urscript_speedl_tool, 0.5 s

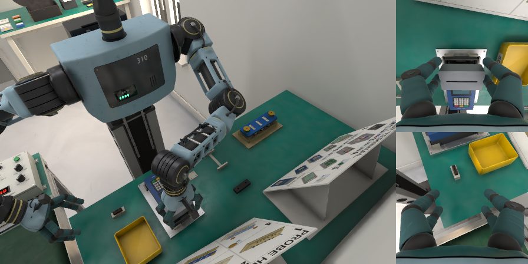R -406 666 287, 65 74 16, 24 0 -97, 78, tips 19 -47 131, 19 47 131, -19 46 131, -19 -47 131. L -88 665 306, 0 100 0, -81 0 -58, 71, tips 18 44 131, 19 -44 131, -19 -47 131, -19 47 131. Base. Camera 741, -4 73 68, 100 6 0

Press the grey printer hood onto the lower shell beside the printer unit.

speedl(in_tool([0.000, 0.000, 0.000, 0.00, 0.00, 0.00]), a=5) # right
rq_move(78) # right
set_thumb([0.000, 0.000, 0.000]) # right
set_index([0.000, 0.000, 0.000]) # right
set_middle([0.000, 0.000, 0.000]) # right
set_ring([0.000, 0.000, 0.000]) # right
speedl(in_tool([0.001, -0.004, 0.001, 0.00, 0.00, -0.02]), a=5) # left
rq_move(91) # left
set_thumb([0.000, 0.000, 0.000]) # left
set_index([0.000, 0.000, 0.000]) # left
set_middle([0.000, 0.012, -0.005]) # left
set_ring([0.000, -0.009, -0.004]) # left
set_base([0.000, 0.000, 0.000])
